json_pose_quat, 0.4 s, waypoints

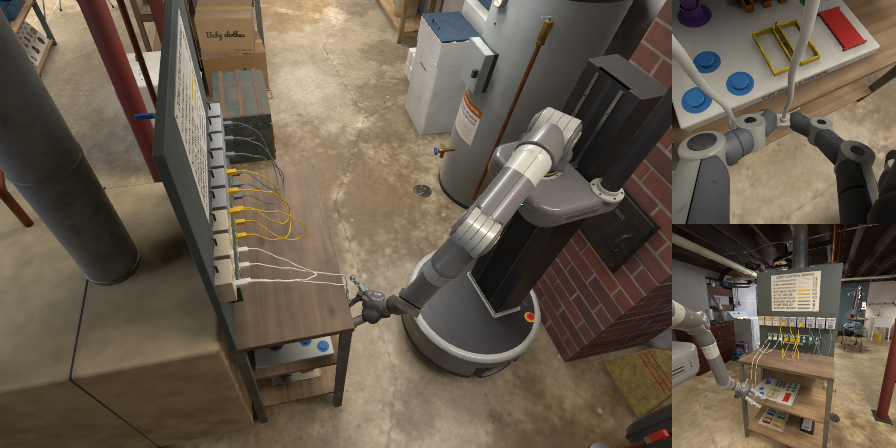R 635 24 538, 57 -45 -69, -58 -81 5, 9, tips 0 -19 176, 30 121 159, 0 14 177, -30 122 159. Base. Camera 949 682 1919, -23 -59 -77, -95 32 3
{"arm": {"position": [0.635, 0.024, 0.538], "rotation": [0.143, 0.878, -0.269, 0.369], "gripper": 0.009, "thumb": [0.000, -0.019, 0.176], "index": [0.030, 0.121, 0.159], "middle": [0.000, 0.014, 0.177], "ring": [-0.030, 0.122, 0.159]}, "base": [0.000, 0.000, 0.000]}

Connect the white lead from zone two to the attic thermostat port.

{"arm": {"position": [0.622, 0.020, 0.551], "rotation": [0.149, 0.892, -0.210, 0.371], "gripper": 0.000, "thumb": [0.000, 0.003, 0.166], "index": [0.030, 0.109, 0.169], "middle": [0.000, -0.017, 0.161], "ring": [-0.030, 0.109, 0.169]}}
